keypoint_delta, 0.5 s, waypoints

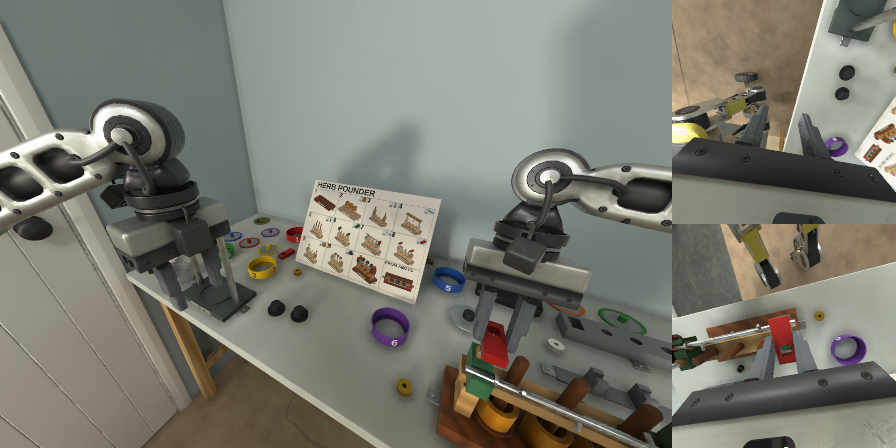R 215 268 207, -13 97 -23, -87 0 49, 25. L -199 226 250, 0 100 0, 51 0 86, 43. Base. Camera 476, 0 44 90, 100 0 0

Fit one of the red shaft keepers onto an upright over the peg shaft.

R499514499479500514522500490 L500500500 B500500500
